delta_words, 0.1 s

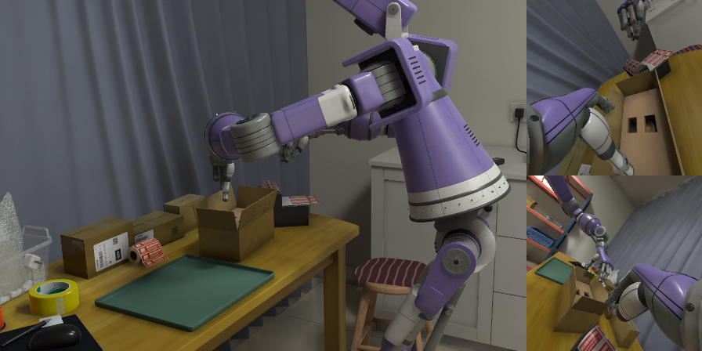R 58 460 2090, -46 82 -35, -65 -57 -50, 0, tips 15 42 123, 24 50 125, 6 50 125, -10 41 60. L -126 500 1858, -7 100 3, 6 3 -100, 96, tips 15 12 123, 24 -105 124, 7 -107 126, -10 -40 66. Base. Camera 682, -1 24 97, 100 3 0

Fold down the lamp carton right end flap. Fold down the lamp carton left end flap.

R left 18 down 10 near 17 tipaway 0t500502500i499499499m500499499r500500500 L left 9 down 1 near 12 cw 10 tipleft 1t500500500i500499500m500500500r500500500
